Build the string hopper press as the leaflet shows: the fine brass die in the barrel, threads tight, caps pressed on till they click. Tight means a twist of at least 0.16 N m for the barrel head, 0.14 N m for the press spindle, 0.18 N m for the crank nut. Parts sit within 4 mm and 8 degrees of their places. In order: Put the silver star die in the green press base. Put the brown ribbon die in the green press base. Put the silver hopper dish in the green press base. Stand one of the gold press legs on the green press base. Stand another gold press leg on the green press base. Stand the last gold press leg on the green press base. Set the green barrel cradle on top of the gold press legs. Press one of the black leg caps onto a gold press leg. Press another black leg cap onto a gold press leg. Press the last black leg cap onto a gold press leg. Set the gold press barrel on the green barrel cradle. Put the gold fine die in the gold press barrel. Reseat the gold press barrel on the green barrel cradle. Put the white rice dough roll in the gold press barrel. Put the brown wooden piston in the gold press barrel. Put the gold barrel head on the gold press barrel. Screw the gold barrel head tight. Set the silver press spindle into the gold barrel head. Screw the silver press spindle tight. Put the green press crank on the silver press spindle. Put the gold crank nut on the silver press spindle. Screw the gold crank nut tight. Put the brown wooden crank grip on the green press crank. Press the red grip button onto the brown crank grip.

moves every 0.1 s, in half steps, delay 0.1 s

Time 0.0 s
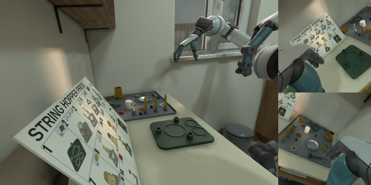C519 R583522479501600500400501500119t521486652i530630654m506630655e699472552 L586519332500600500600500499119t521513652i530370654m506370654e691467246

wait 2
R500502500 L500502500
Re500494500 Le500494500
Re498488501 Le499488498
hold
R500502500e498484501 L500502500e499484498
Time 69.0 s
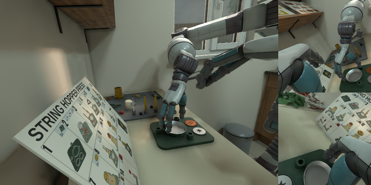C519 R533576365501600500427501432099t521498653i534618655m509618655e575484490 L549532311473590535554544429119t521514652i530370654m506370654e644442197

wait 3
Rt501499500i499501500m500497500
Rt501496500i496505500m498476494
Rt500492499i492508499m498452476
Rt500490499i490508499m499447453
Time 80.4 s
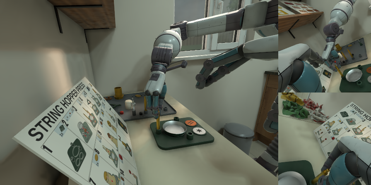C519 R514565362500600496447496415001t522542653i524571655m509556579e571474486 L549531311473590535554544428119t521514652i530370654m506370654e644442197

R500510500501500502500
R500510500
R502510499
hold
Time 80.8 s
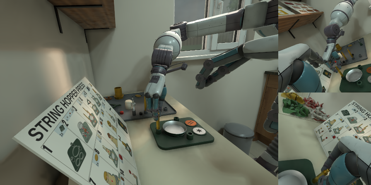C519 R514567362499600496447497415001t522542653i524571655m509556579e571475485 L549531311473590535554544428119t521514652i530370654m506370654e644442197

R500500500
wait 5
Rt502507499i501493498
R500500500t501503499i501497499
Rt500499500i500501500
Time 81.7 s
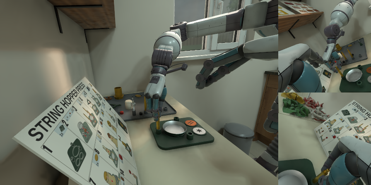C519 R514567362499600496447497415001t522542653i524571655m509556579e571475485 L549532311473590535554544428119t521514652i530370654m506370654e644442197

hold
Rt500499500i500501500
Rt500499500i500501500
Rt500497500i499503500
Rt500493500i499508500m500500502
Rt500492500i499509499m500498508
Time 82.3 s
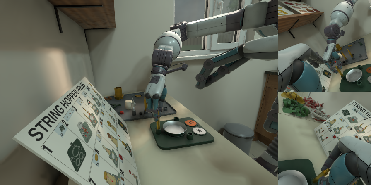C519 R514567362499600496447497415008t521537653i524576655m509556579e571475485 L549532311473590535554544428119t521514652i530370654m506370654e644442197

Rt500495500m500499506
Rt500499500i499503500m500499508
Rm500500507
hold
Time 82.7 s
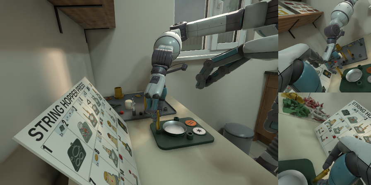C519 R514567362499600496447497415015t521533653i523583655m509554589e571475485 L549532311473590535554544428119t521514652i530370654m506370654e644442197

hold
R500498500m500500502
R500486500
R500470500
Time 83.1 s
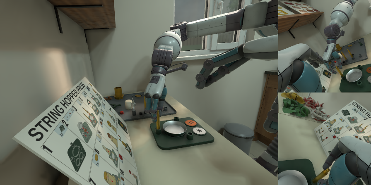C519 R514566362499600496447497415015t521533653i523582655m509554592e571475485 L549532311473590535554544428119t521514652i530370654m506370654e644442197

R500450503500502500500
R502438511502506499500
R504440541502514499500e529466539
R508456576502522499500e547472557
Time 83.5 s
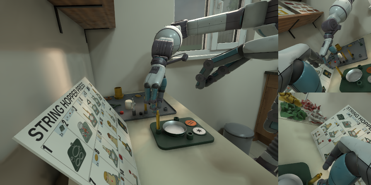C519 R514555365499600497443497418014t521533653i523582655m509554593e574469490 L549532310473590535554545429119t521514652i530370654m506370654e644442197

R507474603502528499500e563484572
R508488613503530497500e569494573
R509502617503530497500e572502570
R507506614503530497500e574504566
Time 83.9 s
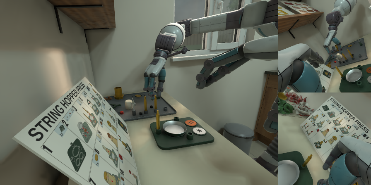C519 R516552388500600498427499431014t521533653i523582655m509554593e588467505 L549531311473590535554545429119t521514652i530370654m506370654e644442197

R507508605503528497500e569506557
R508508597504526499500e563508548
R507512584503522500500e556508539
R504512571502520499500e545504530
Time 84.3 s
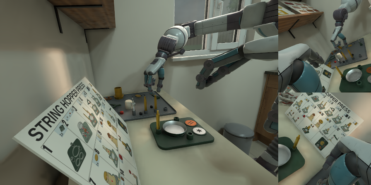C519 R517553408500600500416500446014t521533653i523582655m509554593e602469516 L549531311473590535554545429119t521514652i530370654m506370654e644442197

R502522548502514499500e526506517
R501526528503508500500
R501518510503504500500
hold
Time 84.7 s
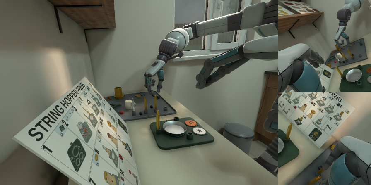C519 R518558416501600500412501453014t521533653i523582655m509554593e606471518 L549531311473590535554544429119t521514652i530370654m506370654e644442197

hold
hold
R500502500
hold
hold
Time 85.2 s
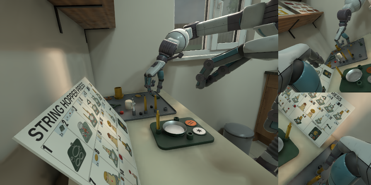C519 R518558416501600501412501453014t521533653i523582655m509554593e605471518 L549531311473590535554544428119t521514652i530370654m506370654e644442197

R499500498
R499500498
hold
hold
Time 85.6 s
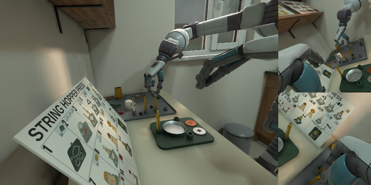C519 R518558416501600501412501453014t521533653i523582655m509554593e605471518 L549532311473590535554544428119t521514652i530370654m506370654e644442197

R503514500
R506528500
R506542500
R501544502497500500500
R501540502
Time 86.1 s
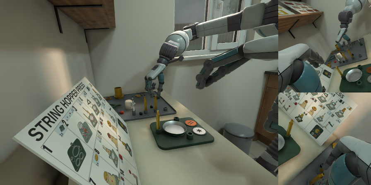C519 R519564415501600501412501453014t521533653i523582655m509554593e605474517 L549531311473590535554544428119t521514652i530370654m506370654e644442197

R498528501
R500514500
R500504500
hold
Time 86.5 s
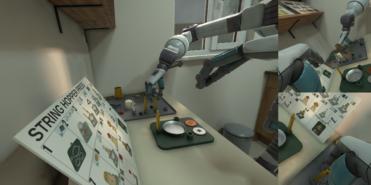C519 R519569416501600500412501453014t521533653i523582655m509554593e604476517 L549531311473590535554544428119t521514652i530370654m506370654e644442197

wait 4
R500498500
hold
hold
hold
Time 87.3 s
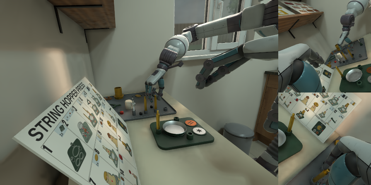C519 R519569416501600500412501453014t521533653i523582655m509554593e604476517 L549532311473590535554544428119t521514652i530370654m506370654e644442197

Rt500501500i500497500
Rt500504500i501494500
Ri501494500
Rt500504500i501494500
Rt500504500i501494500
Ri501494500
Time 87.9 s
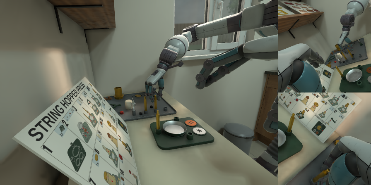C519 R519569416501600500412501453007t522538653i524575655m509554593e604476517 L549532311473590535554544428119t521514652i530370654m506370654e644442197

Rt500504500i501494500
Rt500504500i501494500
Rt500502500i500497499
Rt500505498i500494497m500500497
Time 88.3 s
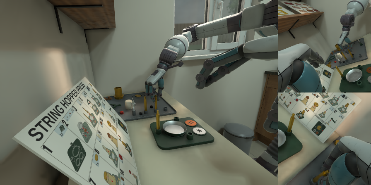C519 R519569416501600500412501453002t522540654i525571656m509554593e604476517 L549531311473590535554544428119t521514652i530370654m506370654e644442197

Rt501509497i501491496m500499496
hold
Rt501509498i502490497m500500496
Rm500500496
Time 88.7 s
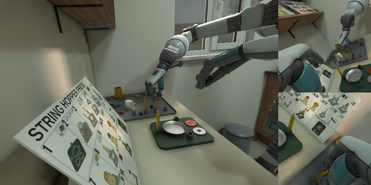C519 R519569416501600500412501453001t521541653i524570655m509553589e604476517 L549532311473590535554544428119t521514652i530370654m506370654e644442197

Rm500500496
Rm500500496
hold
R500498500i501491497m500500496
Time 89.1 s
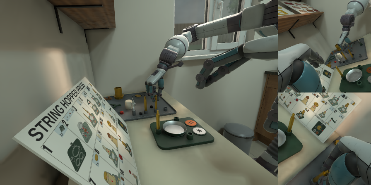C519 R519569416501600500412501453001t521541653i525570655m509554584e604476517 L549531311473590535554544428119t521514652i530370654m506370654e644442197

R500486500
R502472499m500501497e503484503
R505458488501498502500e500480500
R513454470500494500500e493480495
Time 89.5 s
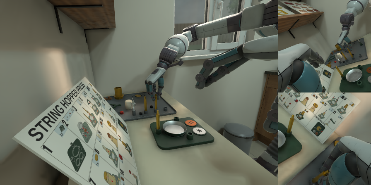C519 R519565416501600500412501453001t521541653i525570655m509554580e605473518 L549532311473590535554544428119t521514652i530370654m506370654e644442197

R522462441500490500500m500501499e477484486
R531476417500486500500e461494473
R536484399502482499500e447498464
R538486392500482500500e441496456
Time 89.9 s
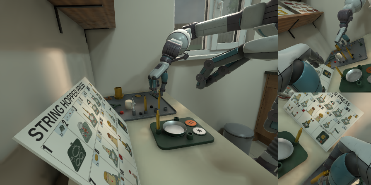C519 R524558402500600500416500446002t521541653i525570655m509556579e598471513 L549532311473590535554544428119t521514652i530370654m506370654e644442197

R541492392500482500500
R541492392500482500500
R541492392500482500500e435502438
R541498392500482500500e435502435
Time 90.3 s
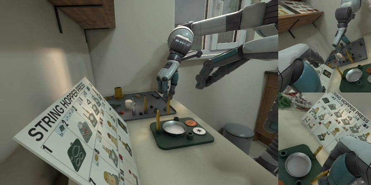C519 R532556380500600501424501435002t521541653i525570655m509556579e584472502 L549531311473590535554544428119t521514652i530370654m506370654e644442197

R539498399500482500500e439504434
R536502407500484500500e445508437
R529504421500486500500e454508445
R524506436500488500500e463508452
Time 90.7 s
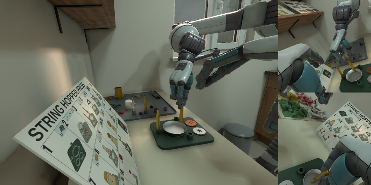C519 R540556359500600501432501427002t521541653i525570655m509556579e572473488 L549532310473590535554544428119t521514652i530370654m506370654e644442197

R518516457497492500500e477512464
R510522475497496500500e487516479
R505516490e495514491
hold
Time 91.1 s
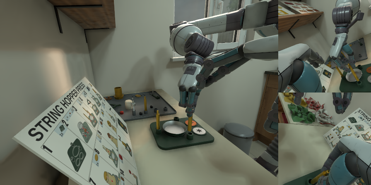C519 R543560351500600501436501423002t521541653i525570655m509556579e569475483 L549532311473590535554544428119t521514652i530370654m506370654e644442197

R498500501
hold
R500500500
R502500499
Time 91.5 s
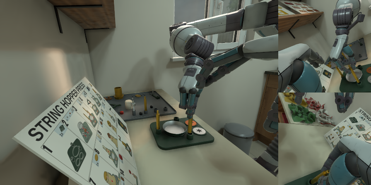C519 R543560351500600500436500423002t521541653i525570655m509556579e569476483 L549531311473590535554544428119t521514652i530370654m506370654e644442197

hold
R502500499
hold
R500502500
